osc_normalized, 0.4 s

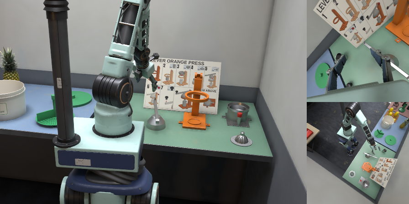R 583 -69 198, 63 -6 -78, -43 -86 -28, 92. Base. Camera -994 -190 771, 92 5 -39, 7 -100 4

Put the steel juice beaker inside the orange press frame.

[0.313, 0.422, -0.276, -0.268, -0.088, 0.446, -0.33, 0.000, 0.000, 0.000]
